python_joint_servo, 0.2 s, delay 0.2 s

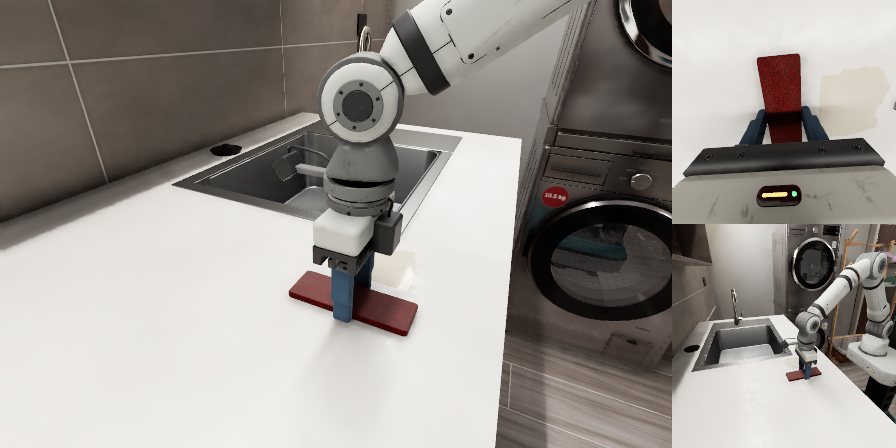R joints -16 32 95 0 54 16, 602 151 921, 0 0 -100, 0 -100 0, 49. Torso joints 440. Camera 483 456 1200, 37 -79 -49, -90 -43 1
arm.servo_j([-0.272, 0.551, 1.649, -0.001, 0.941, 0.272])
arm.gripper.move(0.049)
torso.move(0.440)

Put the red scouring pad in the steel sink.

arm.servo_j([-0.119, 0.517, 1.713, -0.003, 0.910, 0.120])
arm.gripper.move(0.040)
